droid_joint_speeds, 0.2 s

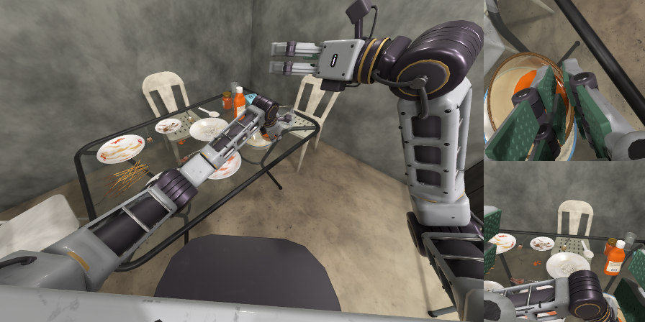R joints 46 35 -16 134 -122 69 30, 531 -77 504, 69 70 -18, 67 -72 -21, 112. L joints 56 -4 -43 64 31 -77 155, 738 -115 130, 42 -31 -85, -86 -43 -27, 10. Torso joints 251. Camera 107 3 617, 69 4 -72, 6 -100 0

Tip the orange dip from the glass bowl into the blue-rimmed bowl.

[0.00, 0.00, 0.00, 0.00, 0.00, 0.00, 0.00, 0.00, 0.03, -0.05, 0.16, -0.11, 0.12, -0.02, 0.08, 1.00, 0.000]
